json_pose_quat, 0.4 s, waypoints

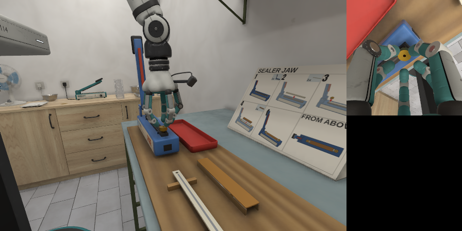R 555 -116 120, 0 -1 -100, -100 0 0, 35, tips 0 -26 147, 24 -8 147, 15 21 147, -15 20 146, -24 -8 147. Camera 473 -615 266, 22 94 -25, 97 -24 -4
{"arm": {"position": [0.555, -0.116, 0.120], "rotation": [0.002, 0.705, -0.709, 0.002], "gripper": 0.035, "thumb": [0.000, -0.026, 0.147], "index": [0.024, -0.008, 0.147], "middle": [0.015, 0.021, 0.147], "ring": [-0.015, 0.020, 0.146], "little": [-0.024, -0.008, 0.147]}}

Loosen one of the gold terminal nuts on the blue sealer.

{"arm": {"position": [0.555, -0.116, 0.110], "gripper": 0.037, "thumb": [0.000, -0.027, 0.147], "middle": [0.016, 0.022, 0.147], "ring": [-0.015, 0.021, 0.146]}}
